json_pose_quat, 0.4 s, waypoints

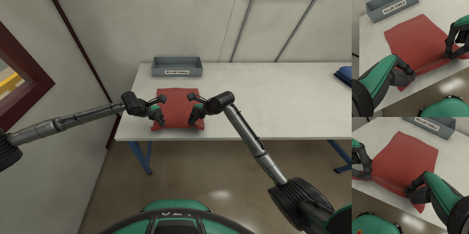R 483 -78 852, -23 32 -92, 97 3 -23, 0, tips 16 40 125, 24 51 126, 6 52 126, -10 43 56, -22 42 51. L 476 67 852, -22 -33 -92, -98 4 22, 0, tips 15 -42 124, 23 -45 124, 6 -52 125, -10 -43 56, -22 -42 51. Base. Head 0 46. Camera 114 0 1340, 64 0 -77, 0 -100 0
{"right": {"position": [0.483, -0.078, 0.852], "rotation": [0.198, -0.696, -0.689, -0.033], "gripper": 0.000, "thumb": [0.016, 0.040, 0.125], "index": [0.024, 0.051, 0.126], "middle": [0.006, 0.052, 0.126], "ring": [-0.010, 0.043, 0.056], "little": [-0.022, 0.042, 0.051]}, "left": {"position": [0.476, 0.067, 0.852], "rotation": [0.197, 0.691, -0.694, 0.040], "gripper": 0.000, "thumb": [0.015, -0.042, 0.124], "index": [0.023, -0.045, 0.124], "middle": [0.006, -0.052, 0.125], "ring": [-0.010, -0.043, 0.056], "little": [-0.022, -0.042, 0.051]}, "base": [0.000, 0.000, 0.000], "head": [-0.001, 0.799]}

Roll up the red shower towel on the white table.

{"right": {"position": [0.483, -0.079, 0.853], "rotation": [0.206, -0.697, -0.686, -0.031], "thumb": [0.022, 0.084, 0.097], "index": [0.017, 0.028, 0.114], "middle": [0.004, 0.031, 0.112], "ring": [-0.010, 0.043, 0.055], "little": [-0.021, 0.041, 0.052]}, "left": {"position": [0.477, 0.067, 0.853], "rotation": [0.204, 0.693, -0.691, 0.034], "thumb": [0.021, -0.084, 0.098], "index": [0.017, -0.029, 0.115], "middle": [0.004, -0.033, 0.112]}}
